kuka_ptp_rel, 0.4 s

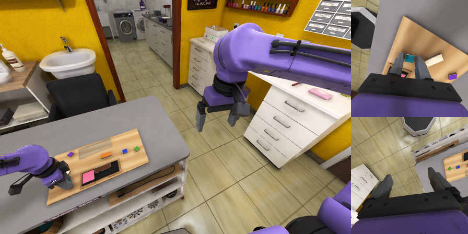R joints 151 52 60 117 -11 -116 95, 378 -193 324, 0 0 -100, 0 100 0, 94. L joints 147 52 1 113 -53 -55 -19, 431 391 27, 0 1 -100, 86 51 0, 33. Torso joints 765. Base. Camera 131 -16 625, 70 -14 -70, -20 -98 0

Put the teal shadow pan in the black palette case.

R: PTP_REL {A1 -0.06, A2 -0.05, A3 0.00, A4 -0.07, A5 -0.03, A6 0.01, A7 -0.04}
L: PTP_REL {A1 -0.35, A2 -0.09, A3 0.22, A4 -0.26, A5 0.16, A6 -0.04, A7 -0.10}
L: GRIP(17.6)
